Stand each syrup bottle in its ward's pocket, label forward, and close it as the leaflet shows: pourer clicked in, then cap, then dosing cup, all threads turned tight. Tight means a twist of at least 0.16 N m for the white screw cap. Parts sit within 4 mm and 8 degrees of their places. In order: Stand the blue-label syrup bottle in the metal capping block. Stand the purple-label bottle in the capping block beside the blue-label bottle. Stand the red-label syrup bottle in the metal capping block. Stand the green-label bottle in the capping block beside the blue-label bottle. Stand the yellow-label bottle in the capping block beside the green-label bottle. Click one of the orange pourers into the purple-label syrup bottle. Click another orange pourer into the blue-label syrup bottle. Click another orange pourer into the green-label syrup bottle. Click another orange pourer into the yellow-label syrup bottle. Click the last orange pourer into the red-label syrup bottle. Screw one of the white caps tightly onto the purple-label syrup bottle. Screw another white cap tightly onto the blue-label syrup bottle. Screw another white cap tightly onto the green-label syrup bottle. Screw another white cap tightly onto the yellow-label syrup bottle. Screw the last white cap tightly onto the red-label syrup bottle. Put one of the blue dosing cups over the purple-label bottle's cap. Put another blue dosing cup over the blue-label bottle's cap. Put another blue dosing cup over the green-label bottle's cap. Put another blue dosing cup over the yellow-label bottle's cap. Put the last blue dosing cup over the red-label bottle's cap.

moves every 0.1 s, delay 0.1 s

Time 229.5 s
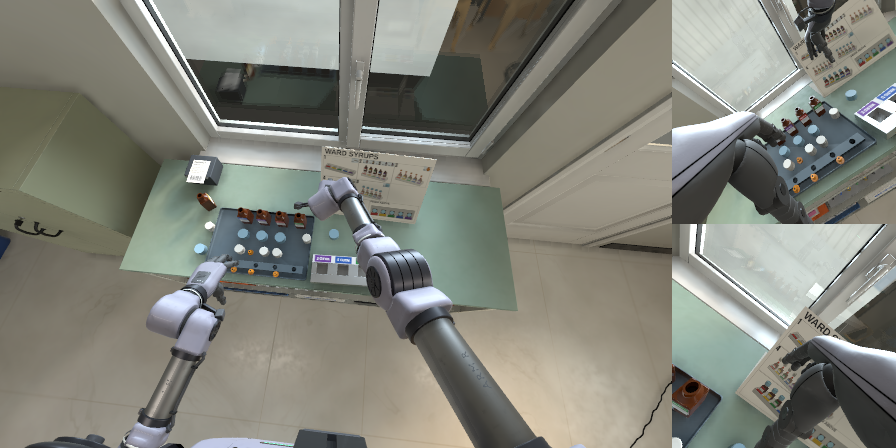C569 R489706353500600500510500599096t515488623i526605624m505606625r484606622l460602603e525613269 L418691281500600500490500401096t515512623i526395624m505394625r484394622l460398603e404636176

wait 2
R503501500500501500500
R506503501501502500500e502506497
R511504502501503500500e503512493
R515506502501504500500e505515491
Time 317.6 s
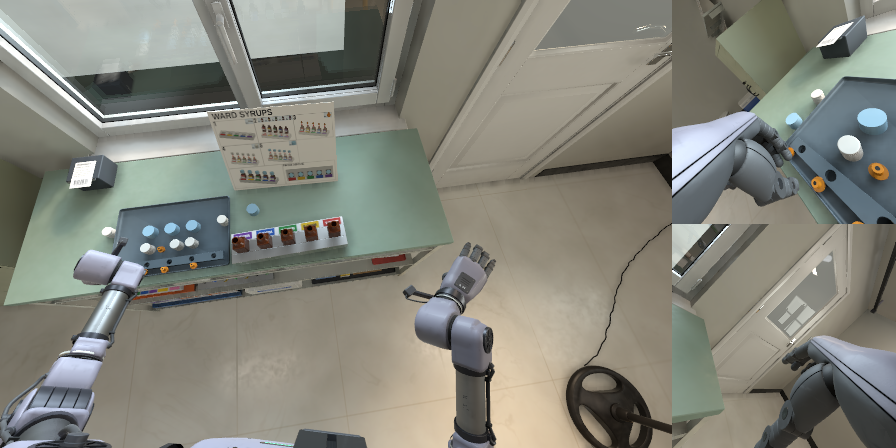C569 R579667286542585533549449570096t515488623i526605624m505606625r484606622l460602603e558646170 L327703291500600500599500485023t515472625i522434625m505434625r489460567l473462559e379628214

B473532488
B476528490
B481523492
B485518493
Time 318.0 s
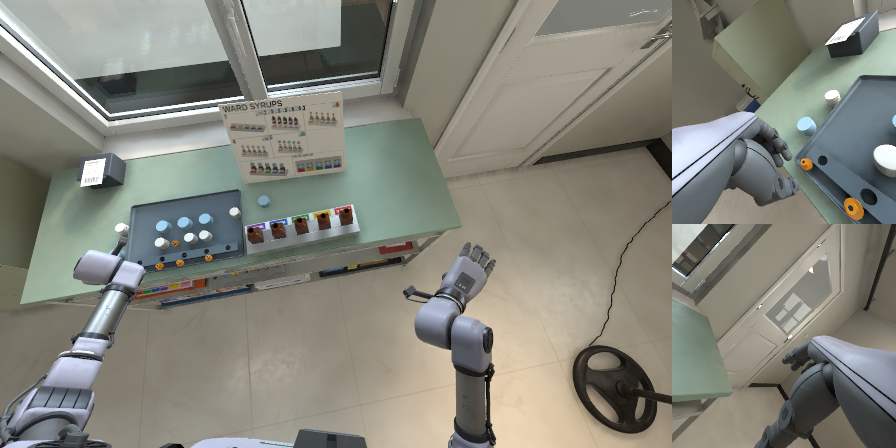C569 R579668286542585533549449570096t515488623i526605624m505606625r484606622l460602603e558646170 L327703291500600500599500485023t515472625i522434625m505434625r489460567l473462559e379628214

B490512495
B495506498
hold
hold
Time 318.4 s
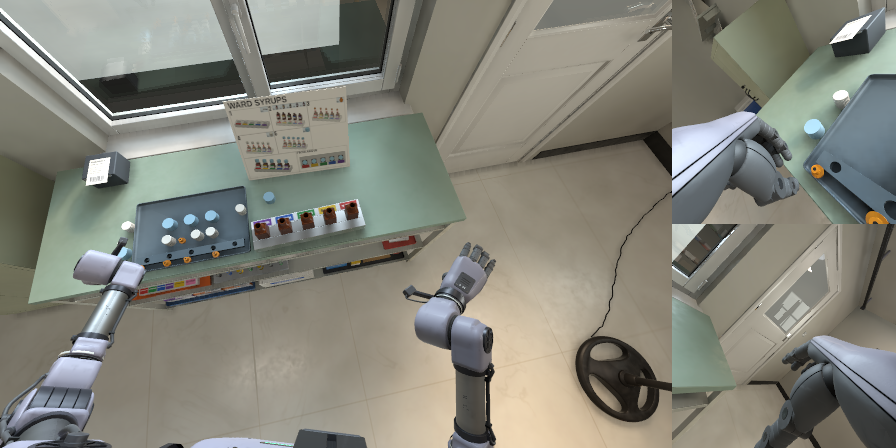C569 R579668286542585533549449570096t515488623i526605624m505606625r484606622l460602603e558646170 L327703291500600500599500485023t515472625i522434625m505434625r489460567l473462559e379628214

hold
hold
hold
hold
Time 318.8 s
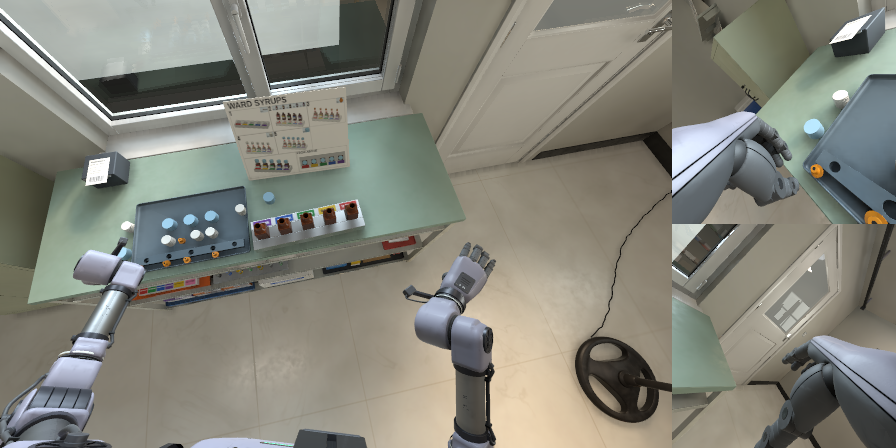C569 R579668286542585533549449570096t515488623i526605624m505606625r484606622l460602603e558646170 L327703291500600500599500485023t515472625i522434625m505434625r489460567l473462559e379628214

L498510506
L496521511
L496529514
L496534513
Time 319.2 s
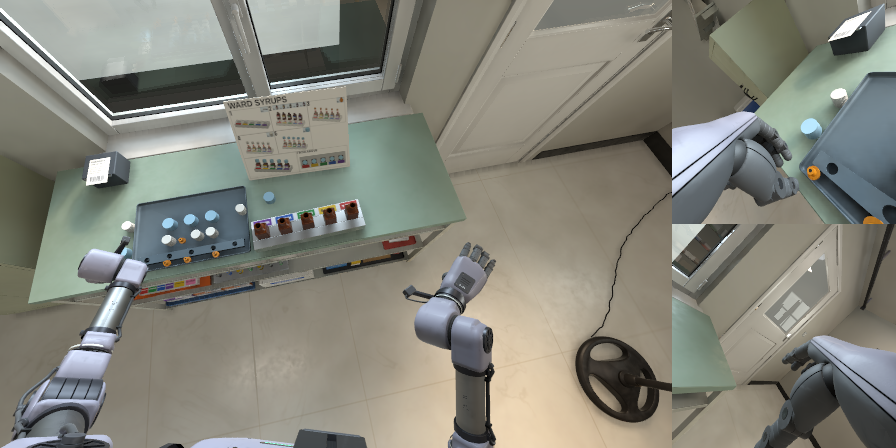C569 R579668286542585533549448570096t515488623i526605624m505606625r484606622l460602603e557646170 L326707293500600500599500485023t515472625i522434625m505434625r489460567l473462559e382631219

L498530508
L501522503
L501513500
hold
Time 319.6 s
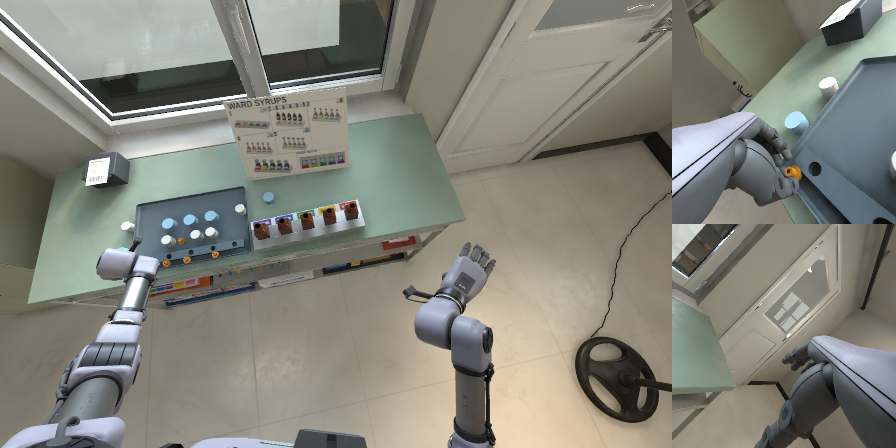C569 R579667286542585533549448570096t515488623i526605624m505606625r484606622l460602603e557646170 L325719297500600500599500485023t515472625i522434625m505434625r489460567l473462559e391635232

hold
hold
Lt500497499i500501500m500501500
Lt500493499i500504500m500504500
hold
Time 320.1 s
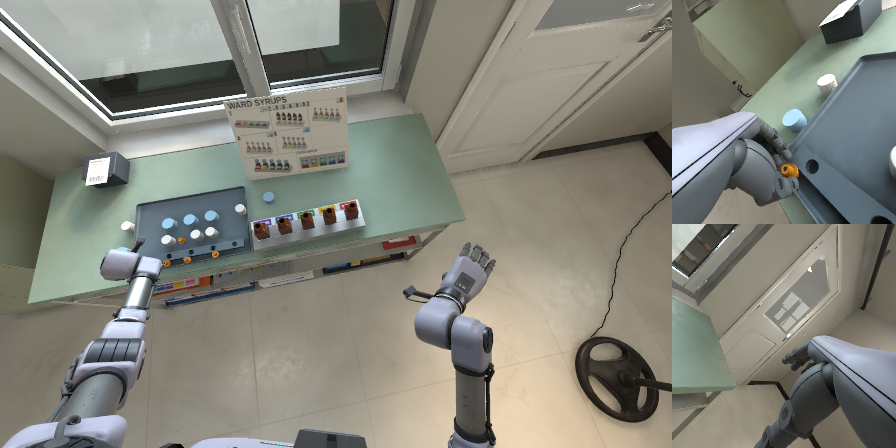C569 R579668286542585533549449570096t515488623i526605624m505606625r484606622l460602603e558646170 L325721297500600500599500485021t515471624i522434625m505435625r489460567l473462559e392636233

Lt500496500i500504500m500504500
Lt500497500i500504500m500504500
Li500504500m500504500
Lt500497500i500504500m500502500
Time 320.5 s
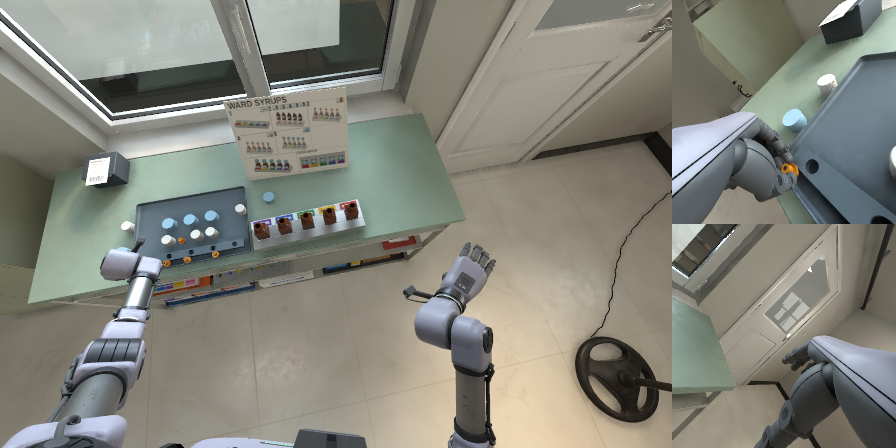C569 R579668286542585533549449570096t515488623i526605624m505606625r484606622l460602603e558646170 L325721297500600500599500485011t515465624i522440625m505439625r489460567l473462559e392636233

Lt500501500i500504500m500499500
Li500505500
Lt501493498i500503499m500505498r500500499
Lt501485495i500504498m500508497r500500497l500500497
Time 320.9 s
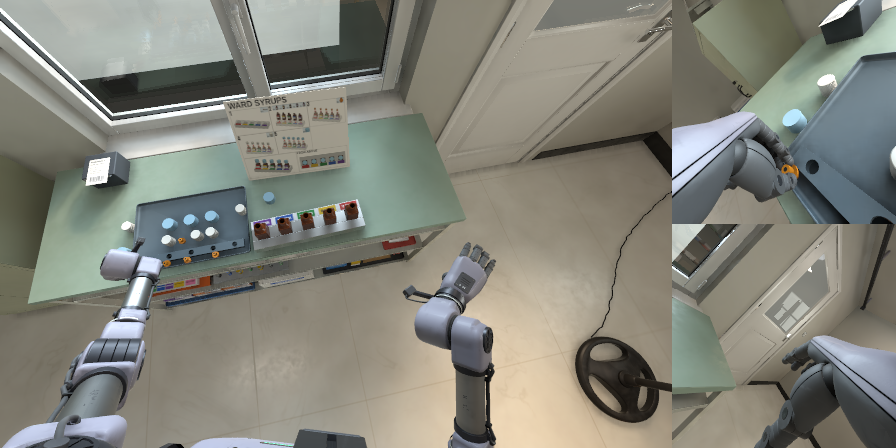C569 R579668286542585533549449570096t515488623i526605624m505606625r484606622l460602603e558646170 L325720297500600500599500485011t515467624i521443626m505439625r489460567l473462559e392636233

Lt501488496i500502498m500506498
Lt501488496i500504498r500500497
Lt501488496i500506498m500508497r500500497l500500498
Lt502486495m500509496r500500497l500500498
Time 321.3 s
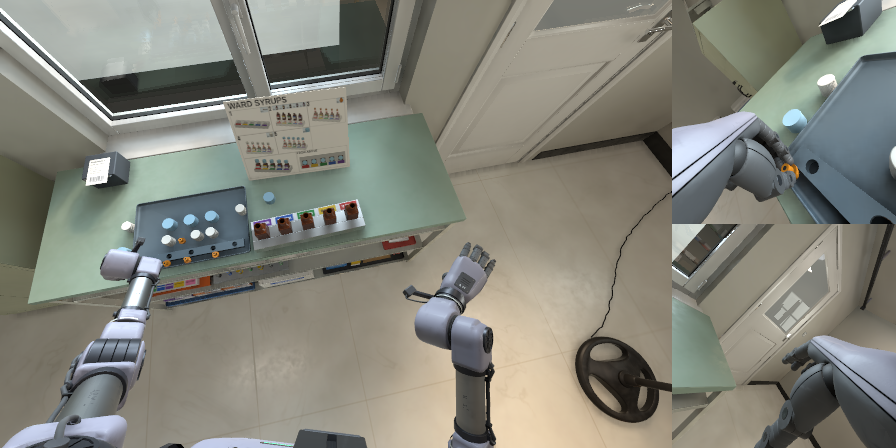C569 R579668286542585533549449570096t515488623i526605624m505606625r484606622l460602603e558646170 L325720297500600500599500485007t515463624i521442625m505440626r489460563l473462556e392636233

Lt502484494i499508497m500510495r500500497l500500498
Lr500500497l500499498
L500499500t502488496i499507497m500504498l500499498
L500489500r500499497l500499498
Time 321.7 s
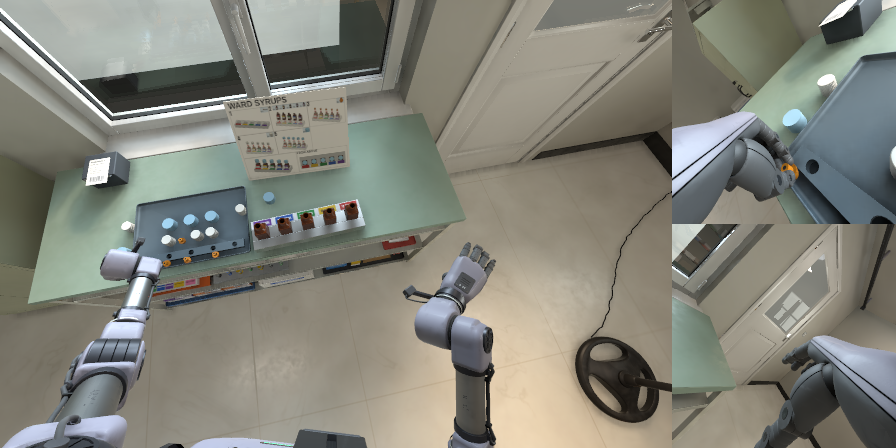C569 R579668286542585533549449570096t515488623i526605624m505606625r484606622l460602603e558646170 L325720297500600500599500485004t515462623i521442625m505443624r489460559l473462554e392636233

L503477501500502500500l500499498
L519470506500508500500t502487496m500505498
L539470511500516500500t502485495i499509497m500506498r500499499l500499499
L556476516500522499500t503483494i499510497m500507497
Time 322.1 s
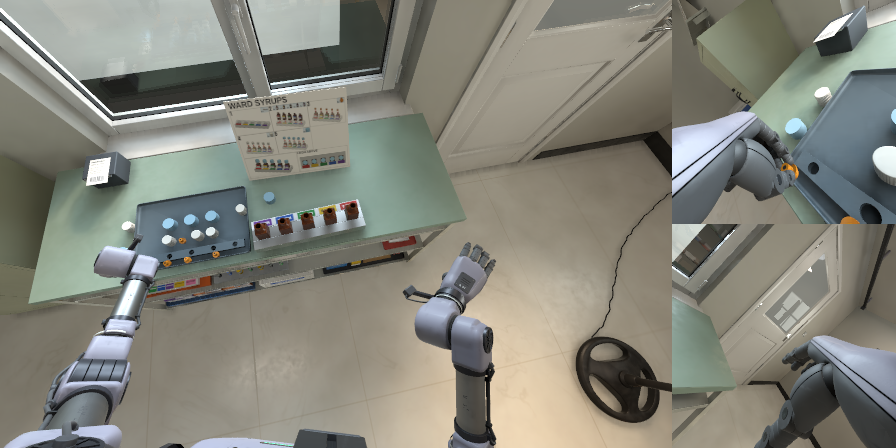C569 R579668286542585533549449570096t515488623i526605624m505606625r484606622l460602603e558646170 L331711299499600500597501477005t515462623i521442625m505443624r488459557l472461551e388634224

L565482518500525499500t503482493i499511496m500508496r500499499
L568485520500527499500i499512496r500499499
L568485520500527499500
L569485520500528499500
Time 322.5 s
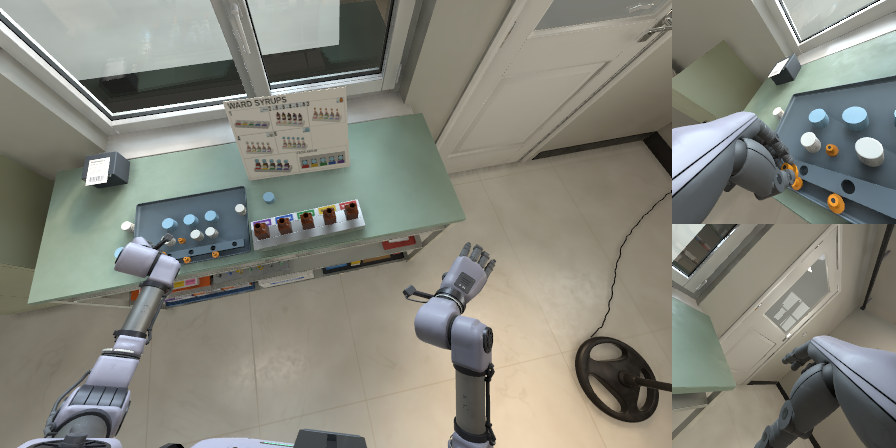C569 R579668286542585532549449570096t515488623i526605624m505606625r484606622l460602603e557646170 L357703306499600500583501444004t515462623i521442625m505443624r488457556l472460551e389636213

L568485520500528499500
L569485520500528499500
L568484521500527499500
L568485521500527499500
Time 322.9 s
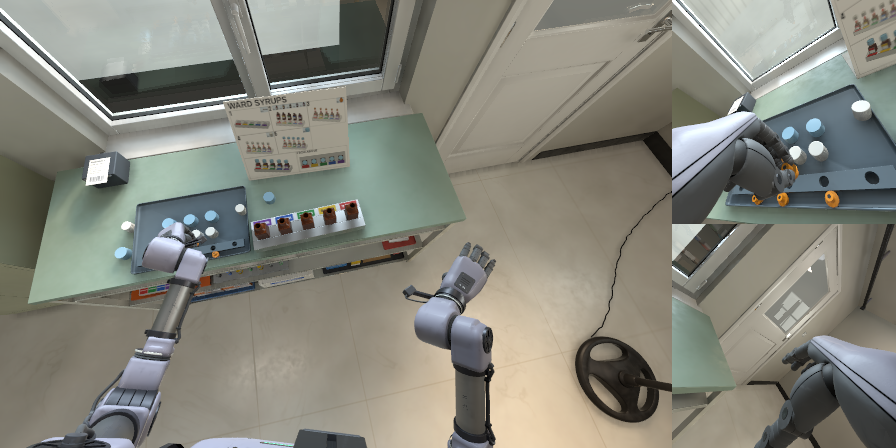C569 R579668286542585532549448570096t515488623i526605624m505606625r484606622l460602603e557646170 L386696314499600500554500416004t515462623i521442625m505443624r488457556l472460551e400643211

L567485520500527499500
L564485519500526499500
L561486518501524499500
L548489514501519500500
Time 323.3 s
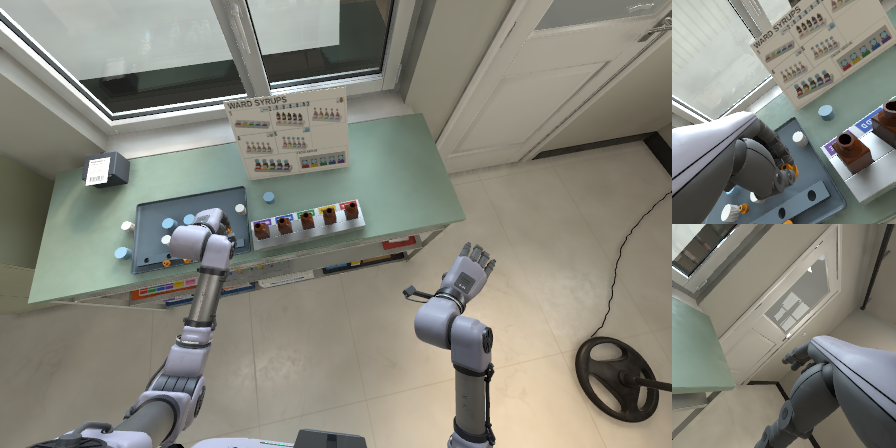C569 R579668286542585533549448570096t515488623i526605624m505606625r484606622l460602603e557646170 L414690322500600500519500402004t515462623i521442625m505443624r488457556l472460551e418649216

L534492510500514500500t502485495i499510496m500507497
L517496506500508499500t502487496m500506498
L506499502500503499500t502488496i499509497m500505498
L500500500
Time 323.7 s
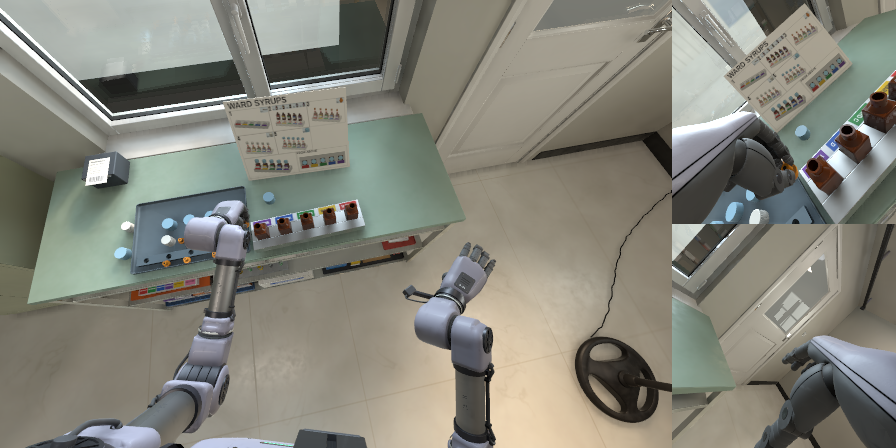C569 R579668286542585533549448570096t515488623i526605624m505606625r484606622l460602603e557646170 L426687325500600500502500400004t515462624i521443625m505443625r488457556l472460551e429651221

hold
hold
L500500500
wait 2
L509504502503500500500
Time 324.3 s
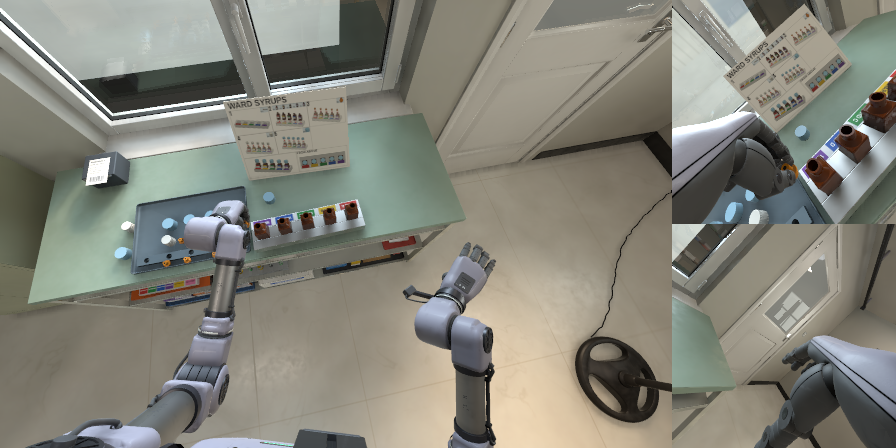C569 R579668286542585533549449570096t515488623i526605624m505606625r484606622l460602603e558646170 L426687325500600500502500400005t515462624i521443625m505443625r488457556l472460551e429651221

L517509504505500500500
L518513504505499500500t503486495i499509496
L511513503504499500500t503487496
L505510502502500500500
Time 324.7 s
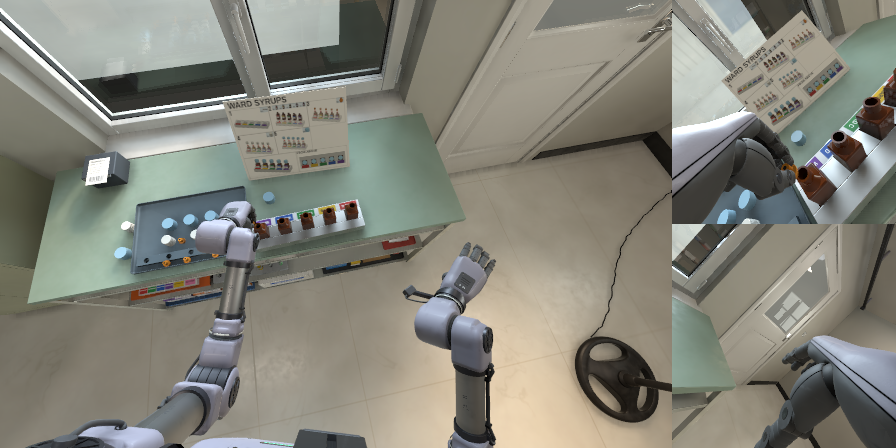C569 R579667286542585533549448570096t515488623i526605624m505606625r484606622l460602603e557646170 L431690327500600505502505400005t515462624i521443625m505443625r488457556l472460551e435652220

L501507500i499508497
L500506500
L500506500
L500507499t502485494i499509497
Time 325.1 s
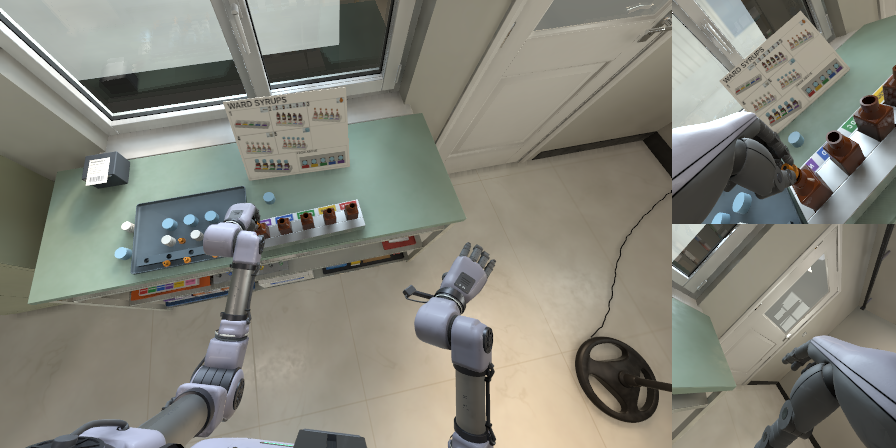C569 R579668286542585533549448570096t515488623i526605624m505606625r484606622l460602603e558646170 L433693327500600508502508400005t516463624i521443625m505444624r488457556l472460551e437652219

Lt502482493i499510496m500505498
Lt502480492m500506497
hold
L499505497
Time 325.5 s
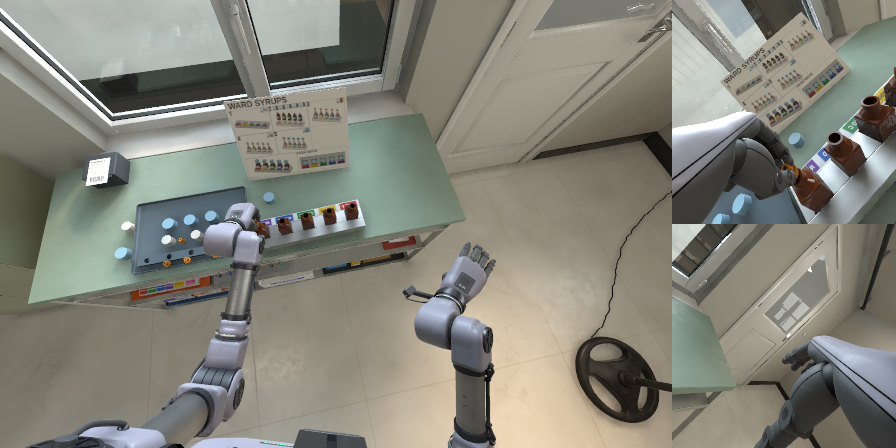C569 R579668286542585533549448570096t515488623i526605624m505606625r484606622l460602603e558646170 L433693328500600508502508400004t515463624i521443625m505444624r488457556l472460551e437652219

L496498496498500500500
L491489496496500500500
L485483497495500500500t503485494m500505498
L482483497494500500500t503487495i499509497
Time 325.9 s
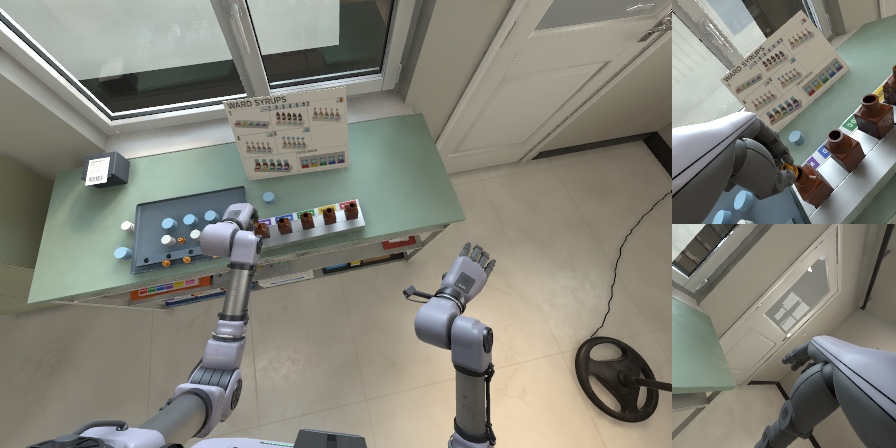C569 R579668286542585532549449570096t515488623i526605624m505606625r484606622l460602603e558646170 L431692326500600505502505400004t515462624i521443625m505443624r488457556l472460551e435652219

L488490497t502488496m500504499
hold
Lm500504498
hold
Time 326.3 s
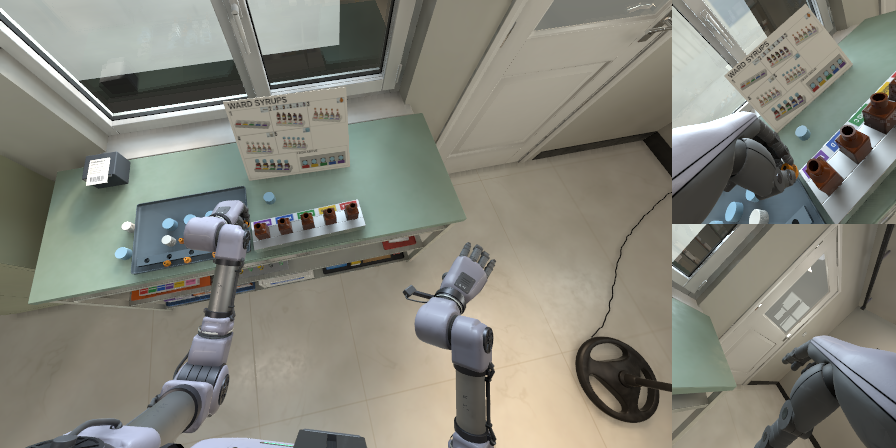C569 R579668286542585533549449570096t515488623i526605624m505606625r484606622l460602603e558646170 L426687325500600500502500400005t515462624i521443625m505443625r488457556l472460551e429651221

hold
hold
hold
L509505502502500501500
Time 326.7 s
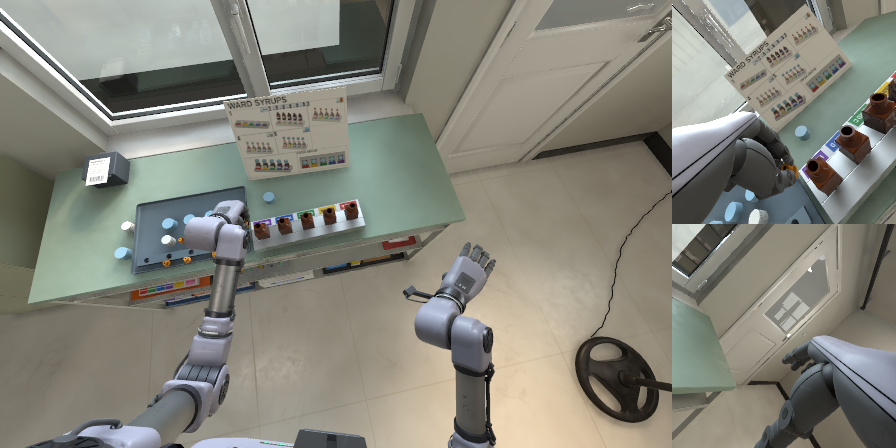C569 R579668286542585533549449570096t515488623i526605624m505606625r484606622l460602603e558646170 L426687325500600500502500400005t515463624i521443625m505443625r488457556l472460551e429651221

L517509504504500501500
L517513504504500501500
L511513503503500501500
L504510501502500501500
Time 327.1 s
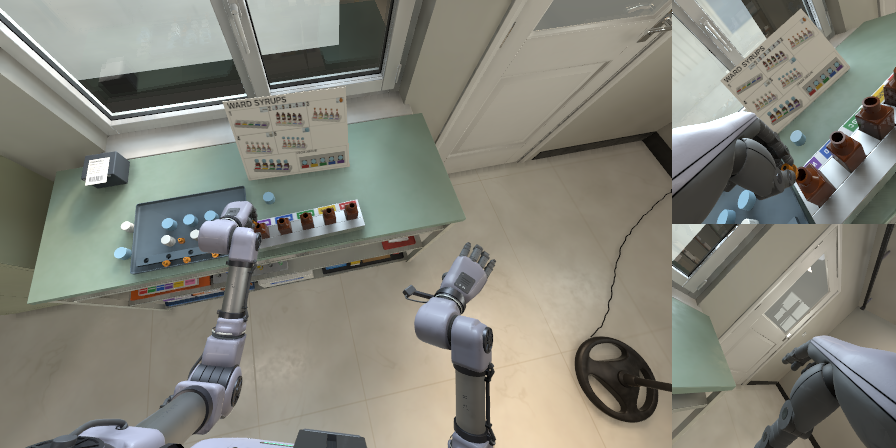C569 R579667286542585533549448570096t515488623i526605624m505606625r484606622l460602603e557646170 L432691327499600505502505400005t515463624i521443625m505443625r488457556l472460551e435652220

L501507500
L500506500
L500506500
L500507499t503485494m500504498
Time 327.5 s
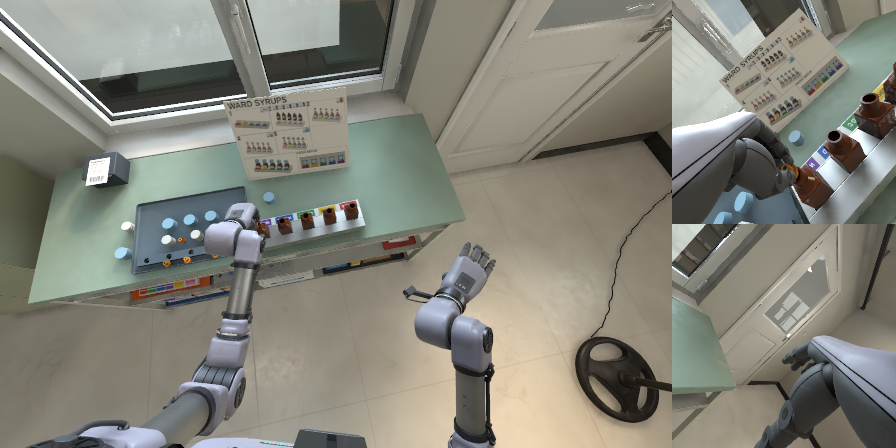C569 R579668286542585533549448570096t515488623i526605624m505606625r484606622l460602603e558646170 L432693328498600507502507400005t515463624i521443625m505444624r488457556l472460551e437652220

Lt503483493i499510496m500505498
Lt503480492i499511496m500506498
hold
L499505498
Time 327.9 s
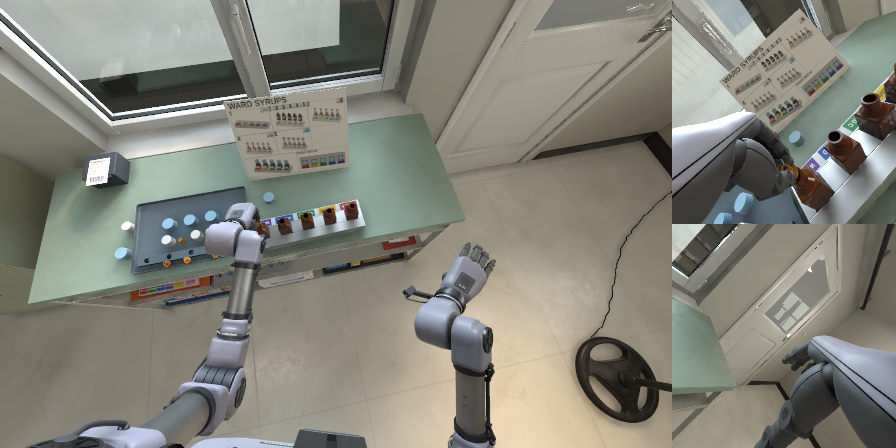C569 R579668286542585533549448570096t515488623i526605624m505606625r484606622l460602603e558646170 L432693328498600507502507400004t515463624i521443625m505444624r488457556l472460551e437652220

L496498497498500499500m500505498
L491489496497500499500
L485483496496500499500
L483483496495500499500t502488496i499509497m500503499
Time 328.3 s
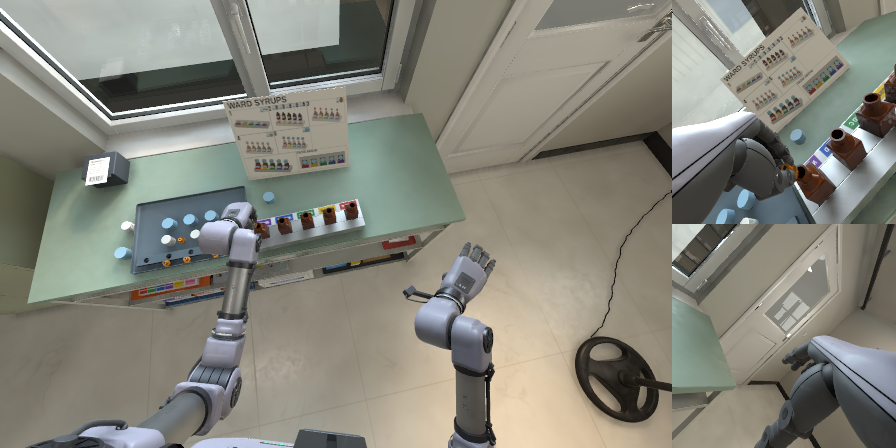C569 R579668286542585533549449570096t515488623i526605624m505606625r484606622l460602603e558646170 L430691326499600504502504400004t515462624i521443625m505444624r488457556l472460551e435652220

L488490497
hold
L500500500499500500500
hold
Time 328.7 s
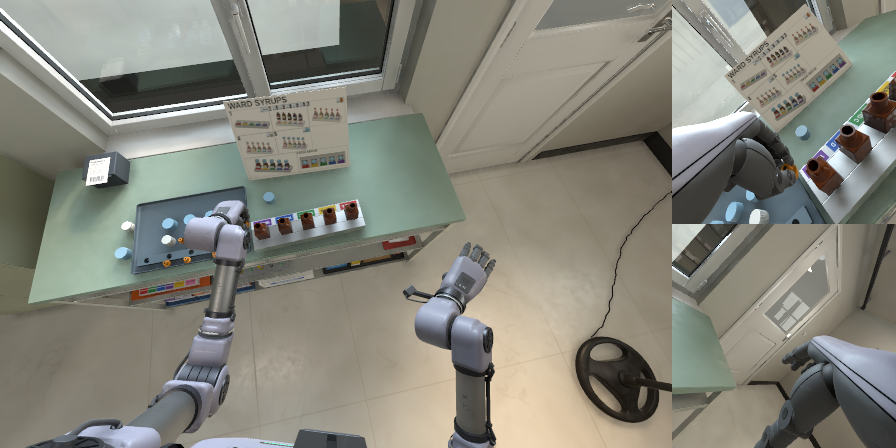C569 R579667286542585533549449570096t515488623i526605624m505606625r484606622l460602603e558646170 L426687325500600500502500400005t515463624i521443625m505443625r488457556l472460551e429651221

hold
hold
hold
L509504503503500500500
L517509505506500500500
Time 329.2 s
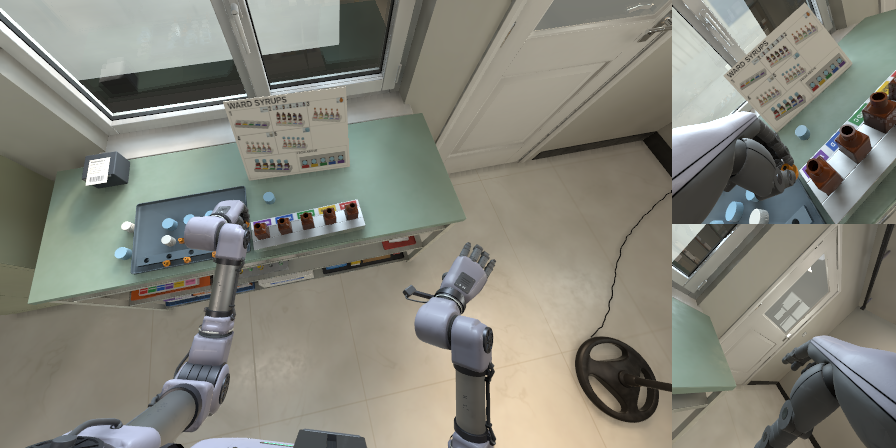C569 R579668286542585533549449570096t515488623i526605624m505606625r484606622l460602603e558646170 L426687325500600500502500400005t515463624i521443625m505443625r488457556l472460551e429651221

L517513504505500500500
L511513503504500500500
L505510502
L502507500
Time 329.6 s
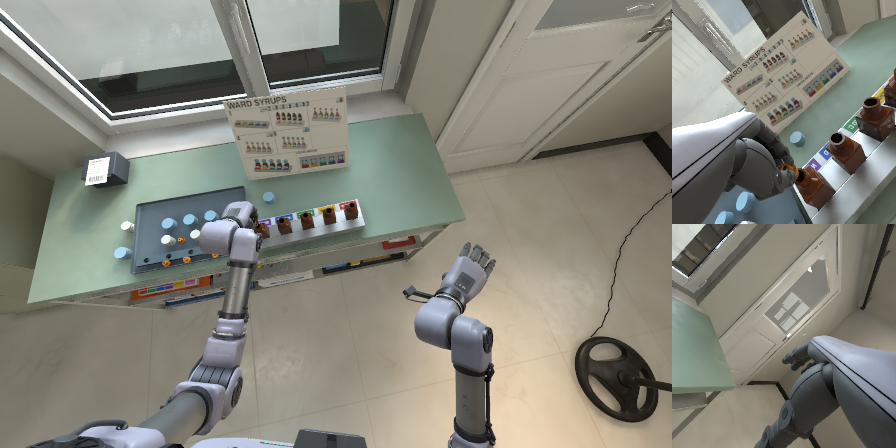C569 R579667286542585533549449570096t515488623i526605624m505606625r484606622l460602603e557646170 L432692327500600507502507400005t515463624i521443625m505443625r488457556l472460551e436652220

L500506499
L499506500
L500507499t502485495i499510496m500504498
Lt503483494i499511496m500505498
